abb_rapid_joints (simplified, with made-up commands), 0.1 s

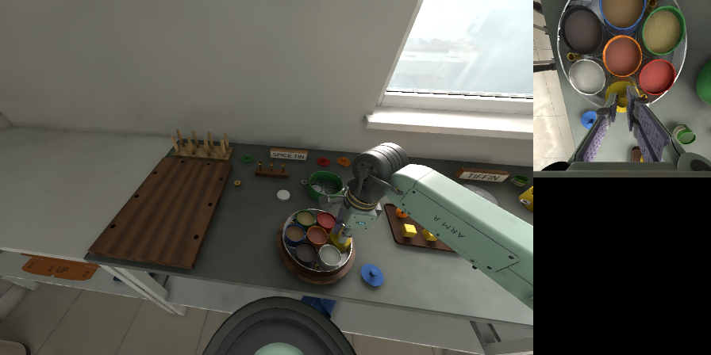R joints 94 99 -80 133 -76 91 -51, 535 -150 70, 1 0 -100, 100 1 1, 14. Torso joints 619. Base. Camera 236 12 552, 71 10 -70, 14 -99 0
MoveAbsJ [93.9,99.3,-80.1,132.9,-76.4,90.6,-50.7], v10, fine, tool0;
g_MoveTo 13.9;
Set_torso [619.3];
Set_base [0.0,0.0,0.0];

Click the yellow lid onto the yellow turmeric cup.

MoveAbsJ [93.8,99.5,-80.0,132.6,-76.1,90.9,-50.8], v20, fine, tool0;
g_MoveTo 28.1;
Set_base [0.0,-0.2,0.0];
